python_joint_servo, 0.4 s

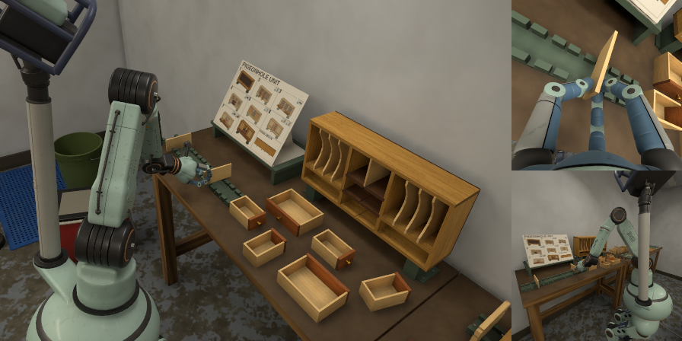R joints -38 21 130 65 -48 63, 461 189 69, 80 -15 -58, -19 -98 0, 1, tips 0 -13 146, 6 4 145, -5 4 146. Torso joints 230. Base. Camera -341 -728 943, 63 53 -57, 68 -73 6
arm.servo_j([-0.666, 0.365, 2.275, 1.128, -0.832, 1.101])
arm.gripper.move(0.001)
arm.move_thumb(0.000, -0.013, 0.146)
arm.move_index(0.006, 0.004, 0.145)
arm.move_middle(-0.005, 0.004, 0.146)
torso.move(0.230)
base.move(0.000, 0.000, 0.000)

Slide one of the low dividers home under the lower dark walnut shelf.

arm.servo_j([-0.678, 0.134, 2.301, 1.321, -0.776, 0.832])
arm.gripper.move(0.004)
arm.move_thumb(0.000, 0.001, 0.138)
arm.move_index(-0.011, -0.006, 0.132)
arm.move_middle(0.013, -0.008, 0.132)
